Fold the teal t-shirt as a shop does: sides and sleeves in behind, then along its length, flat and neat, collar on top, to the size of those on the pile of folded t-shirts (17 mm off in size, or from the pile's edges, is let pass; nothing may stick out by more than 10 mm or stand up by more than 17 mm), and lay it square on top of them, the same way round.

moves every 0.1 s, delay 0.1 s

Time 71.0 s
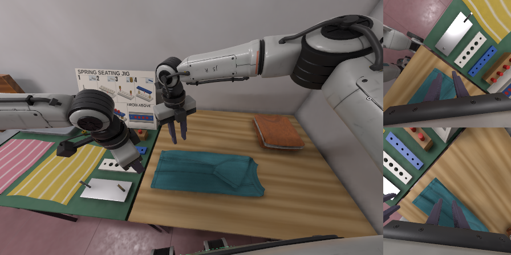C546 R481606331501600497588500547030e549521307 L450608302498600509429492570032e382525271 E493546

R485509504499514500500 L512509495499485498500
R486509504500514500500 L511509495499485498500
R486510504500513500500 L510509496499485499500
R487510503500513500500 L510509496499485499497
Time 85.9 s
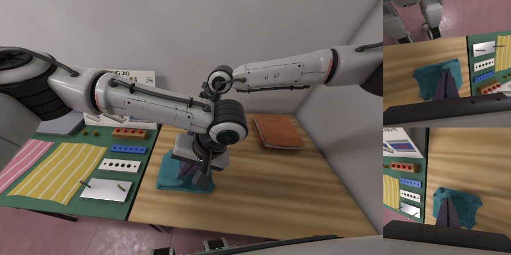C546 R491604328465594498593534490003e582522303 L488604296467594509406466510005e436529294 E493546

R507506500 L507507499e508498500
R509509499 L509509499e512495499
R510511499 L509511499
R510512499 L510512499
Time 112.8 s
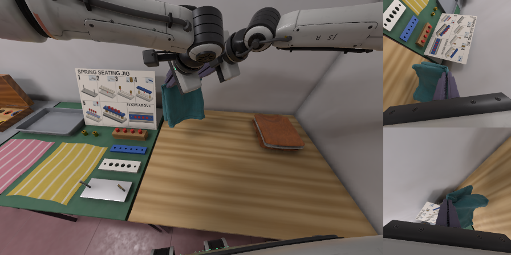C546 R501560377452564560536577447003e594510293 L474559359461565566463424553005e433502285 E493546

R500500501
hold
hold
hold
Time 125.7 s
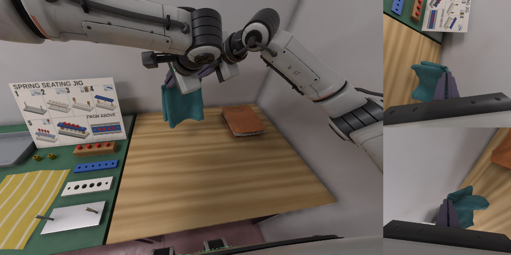C546 R501560377453564561536577447003e592546301 L474559359461564566464423553005e432502285 E493546

Re510470496 Le500501500
Re508470495
Re506471495
Re505472494
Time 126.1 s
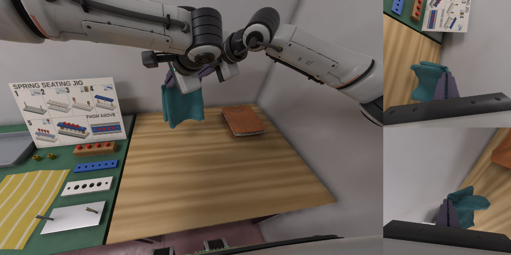C546 R501560377453564561536577447003e595533299 L474559359461564566464423553005e432502285 E493546

Re503473494
hold
hold
hold
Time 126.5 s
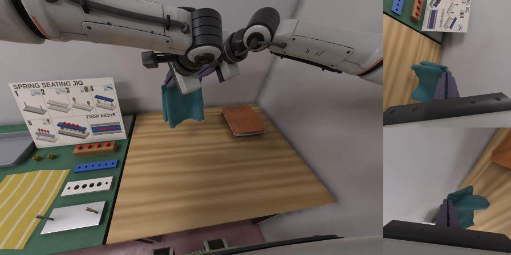C546 R501560377453564560536577447003e596526298 L474559359461564566464423553005e432502285 E493546

hold
hold
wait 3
R500500496 L499500497
R499501492499500500500 L499500493499500499500
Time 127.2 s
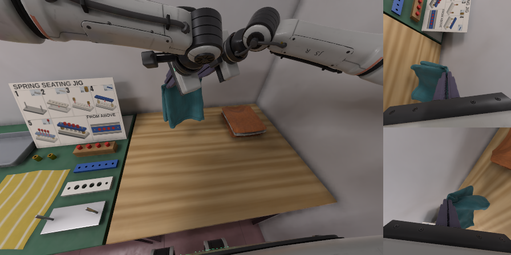C546 R500560376453564560537576447003e596526297 L474559358461564566464423553005e432502285 E493546

R499501488498501499500 L498500489498500499500
R498501484497502498500 L497501486497501499500
R498502480496502497500 L496503482496502498500
R498502476496503497500 L496503478495503497500
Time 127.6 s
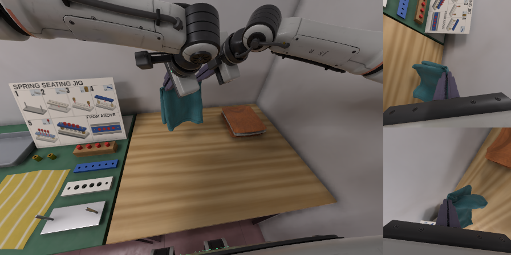C546 R500561369456568559537573443003e596525297 L473559352464568564463426557005e427501284 E493546

R498503473495503497500e499489498 L496503476494503497500
R498504470494504496500 L495504474494504497500
R498505467493505496500 L496505472494504496500e478496492
R498506465493505496500 L496506470493505496500e478497492
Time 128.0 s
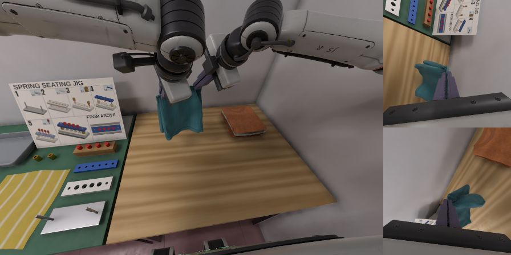C546 R499562356463575555537566435002e595520297 L471561341472574561463433565005e418499281 E493546

R499506463492505496500 L496506468491505496500e479500493
R500507462491506496500 L497508467491506496500e478502493
R500508461491506496500 L498508467491506496500e479503493
R501508460491507496500 L498508467490506497500e480504494
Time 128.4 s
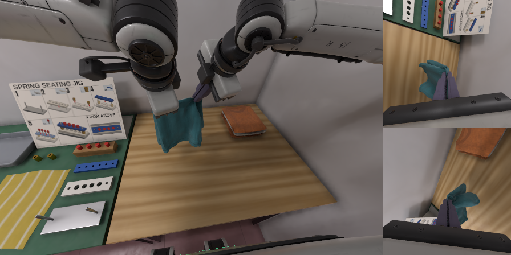C546 R499565340472583549534556424002e592516297 L470564326482583553465444575005e409500278 E493546

R502509459490507496500 L498509467490507497500e481505494
R502509461490507496500 L499510469490508497500e481506494
R502509466491507496500 L500509473491507497500
R502509471492507497500e490488500 L501508478492506497500
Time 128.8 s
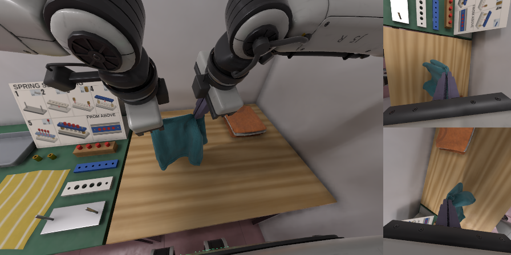C546 R500569323482590540528543414002e587512298 L470568313492590543472457586005e401502275 E493546

R501508473492505498500e491462485 L500508481493506498500
R501507476493504498500e488436466 L500507483494505499500
R502505481495504499500e486439462 L500505485495504499500
R503504484495505499500e488461472 L501505487495504499500
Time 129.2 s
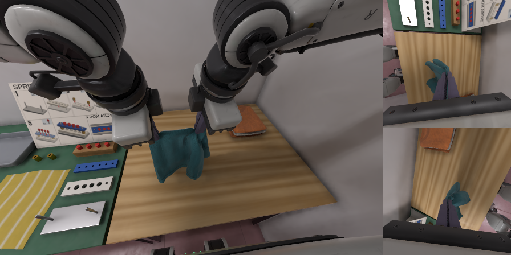C546 R501572313487594532523534409002e582491287 L470571305497594535478465591005e397505274 E493546

R503505484495504499500e488474479 L501506487494504499500
R502507480493504499500e488479482 L501508483493504499500
R502508474492504499500e488483485 L501509478492504498500
R502509473492503498500e490489491 L502509477491504498500
